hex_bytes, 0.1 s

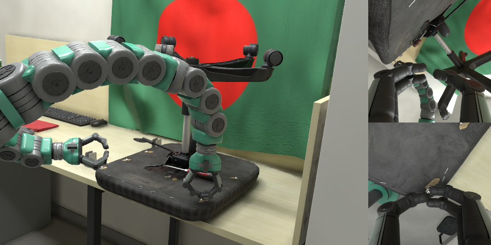R 91 511 1104, 0 100 0, 100 0 -1, 0, tips 0 -10 128, 12 8 129, -12 1 127. L -223 439 1271, 98 -1 22, -16 -70 70, 11, tips 0 15 130, 12 -13 131, -12 -14 131. Camera 591, 2 25 97, 100 -7 0

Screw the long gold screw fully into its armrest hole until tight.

7F77F47FF804803AA6FFF800800800800800800800800800800800800800800800E9E800800800800800800800800800
